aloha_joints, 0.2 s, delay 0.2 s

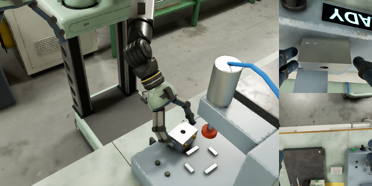R joints 36 116 180 0 -115 -126, 491 -489 377, 1 0 -100, 0 100 0, 126, tips 0 -75 146, 12 74 147, -12 74 147. L joints -40 83 225 -37 -60 -27, 702 -210 105, 66 13 -74, -19 98 0, 86, tips 0 53 145, 12 -51 147, -12 -51 147. Torso joints 701. Camera 1018 -574 686, -60 42 -68, 58 82 0
[-0.695, 1.456, 0.225, -0.646, -1.042, -0.464, 0.69, 0.000, 0.053, 0.145, 0.012, -0.051, 0.147, -0.012, -0.051, 0.147, 0.625, 2.021, 0.180, 0.000, -2.010, -2.195, 1.00, 0.000, -0.075, 0.146, 0.012, 0.074, 0.147, -0.012, 0.074, 0.147, 0.701]

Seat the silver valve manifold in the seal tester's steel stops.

[-0.692, 1.450, 0.227, -0.647, -1.035, -0.464, 0.57, 0.000, 0.042, 0.145, 0.012, -0.042, 0.147, -0.012, -0.042, 0.147, 0.625, 2.021, 0.181, 0.000, -2.011, -2.195, 1.00, 0.000, -0.075, 0.146, 0.012, 0.074, 0.147, -0.012, 0.074, 0.147, 0.701]
